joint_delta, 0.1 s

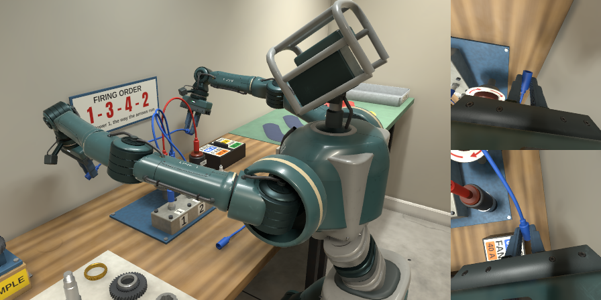R joints 104 20 -106 32 -53 87 -85, 654 -211 986, 8 36 -93, 99 8 12, 17. L joints 103 24 -103 34 -57 86 -82, 654 231 986, 11 -37 -92, 99 -1 12, 17. Torso joints 306. Base. Camera -248 801 1466, 54 -75 -39, -81 -59 -1

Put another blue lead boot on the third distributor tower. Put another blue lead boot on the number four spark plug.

R501520544474550563464483 L503519547519554524513483 B500500500
